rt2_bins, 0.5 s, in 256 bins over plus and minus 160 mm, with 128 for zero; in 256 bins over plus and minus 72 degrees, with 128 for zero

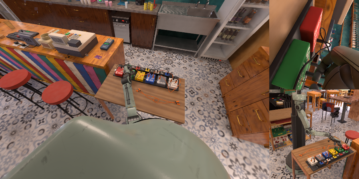R 632 490 78, 91 -9 -42, 12 99 6, 0, tips 23 44 128, 25 68 130, 8 54 76, -14 51 68. Base. Head 38 57. Camera 86 43 772, 44 34 -83, 61 -79 0

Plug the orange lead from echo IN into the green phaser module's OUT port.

0 128 127 122 128 128 128 254 129 135 123 130 122 123 128 128 126 128 128 127 128 128 128 128 128
